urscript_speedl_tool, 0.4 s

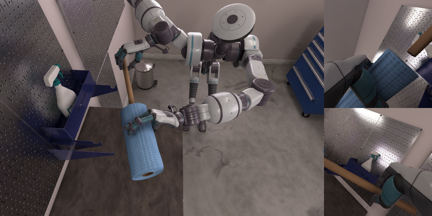R -181 626 724, -46 87 -17, -84 -49 -24, 19, tips 21 38 153, 29 78 154, 6 78 154. L -93 637 345, -79 33 -52, 33 94 9, 97, tips 21 6 152, 29 -115 158, 6 -107 155. Camera 1033, 1 81 59, 100 -1 0

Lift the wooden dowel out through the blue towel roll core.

speedl(in_tool([0.052, 0.003, 0.003, 0.00, 0.00, 0.00]), a=5) # right
rq_move(247) # right
set_thumb([0.000, 0.000, 0.000]) # right
set_index([0.000, 0.000, 0.000]) # right
set_middle([0.000, 0.000, 0.000]) # right
speedl(in_tool([0.032, -0.001, -0.011, 0.00, 0.00, 0.00]), a=5) # left
rq_move(80) # left
set_thumb([0.000, 0.000, 0.000]) # left
set_index([0.000, 0.000, 0.000]) # left
set_middle([0.000, 0.000, 0.000]) # left
